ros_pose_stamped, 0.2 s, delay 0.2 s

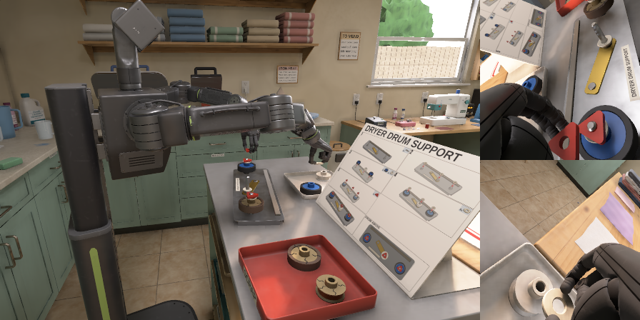R 695 -116 73, -2 0 -100, 99 -14 -1, 14, tips 14 20 91, 14 57 91, 6 38 53, -9 35 47, -19 35 43. L 493 85 110, 0 0 -100, -13 99 0, 29, tips 13 -19 104, 19 -61 105, 5 -61 105, -9 -36 47, -18 -35 43. Base. Camera -36 -900 434, 42 85 -31, 90 -45 -1
right_pose: {position: {x: 0.6947, y: -0.1159, z: 0.0727}, orientation: {x: -0.756, y: -0.654, z: 0.006, w: 0.005}}
right_gripper: {position: 0.0145}
right_thumb: {thumb_x: 0.0143, thumb_y: 0.0203, thumb_z: 0.0907}
right_index: {index_x: 0.0142, index_y: 0.0571, index_z: 0.0914}
right_middle: {middle_x: 0.0057, middle_y: 0.0375, middle_z: 0.0530}
right_ring: {ring_x: -0.0089, ring_y: 0.0355, ring_z: 0.0469}
right_little: {little_x: -0.0185, little_y: 0.0354, little_z: 0.0427}
left_pose: {position: {x: 0.4931, y: 0.0854, z: 0.1104}, orientation: {x: -0.066, y: 0.998, z: 0.001, w: 0.001}}
left_gripper: {position: 0.0290}
left_thumb: {thumb_x: 0.0128, thumb_y: -0.0191, thumb_z: 0.1045}
left_index: {index_x: 0.0193, index_y: -0.0607, index_z: 0.1053}
left_middle: {middle_x: 0.0053, middle_y: -0.0607, middle_z: 0.1052}
left_ring: {ring_x: -0.0087, ring_y: -0.0359, ring_z: 0.0473}
left_little: {little_x: -0.0184, little_y: -0.0351, little_z: 0.0431}
base: {forward: 0.0000, left: 0.0000, turn_left: 0.000}

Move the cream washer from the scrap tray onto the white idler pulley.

right_pose: {position: {x: 0.7304, y: -0.1101, z: 0.0617}, orientation: {x: -0.768, y: -0.641, z: 0.000, w: -0.001}}
right_gripper: {position: 0.0000}
right_thumb: {thumb_x: 0.0146, thumb_y: 0.0261, thumb_z: 0.0883}
right_index: {index_x: 0.0153, index_y: 0.0499, index_z: 0.0888}
right_middle: {middle_x: 0.0057, middle_y: 0.0375, middle_z: 0.0529}
right_ring: {ring_x: -0.0091, ring_y: 0.0356, ring_z: 0.0466}
right_little: {little_x: -0.0182, little_y: 0.0355, little_z: 0.0428}
left_pose: {position: {x: 0.4930, y: 0.0858, z: 0.1104}, orientation: {x: -0.066, y: 0.998, z: 0.000, w: 0.000}}
left_gripper: {position: 0.0140}
left_thumb: {thumb_x: 0.0133, thumb_y: -0.0290, thumb_z: 0.1025}
left_index: {index_x: 0.0191, index_y: -0.0547, index_z: 0.1043}
left_middle: {middle_x: 0.0052, middle_y: -0.0567, middle_z: 0.1042}
left_ring: {ring_x: -0.0088, ring_y: -0.0361, ring_z: 0.0471}
left_little: {little_x: -0.0181, little_y: -0.0351, little_z: 0.0432}
base: {forward: 0.0001, left: 0.0001, turn_left: 0.000}
